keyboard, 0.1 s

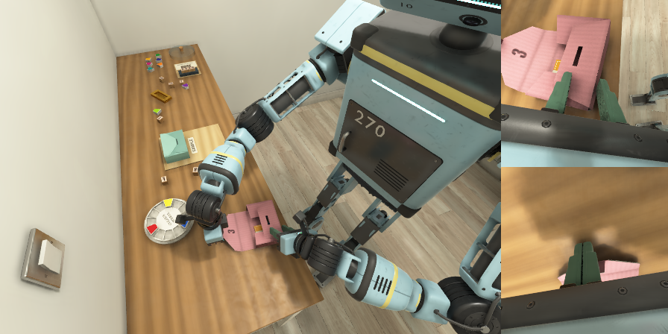R -106 748 299, 6 100 1, -24 0 97, 0. L 93 724 309, -43 67 61, 90 30 31, 36. Base. Camera 1573, 0 79 62, 100 0 0

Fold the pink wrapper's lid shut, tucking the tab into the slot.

R> d3 r2 w1 l1 z5 L> x1
